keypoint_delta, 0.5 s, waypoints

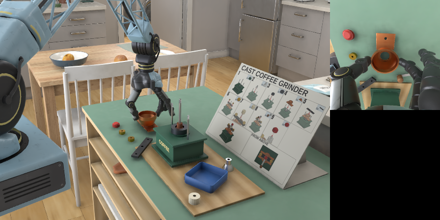R -69 597 1365, 0 100 -1, 90 0 44, 69, tips 0 -47 176, 30 95 176, 0 45 178, -30 96 176. Camera 1445, 0 39 92, 100 0 0

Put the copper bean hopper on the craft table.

R499510500513501506487501493t500514499i500500500m500479496r500499500
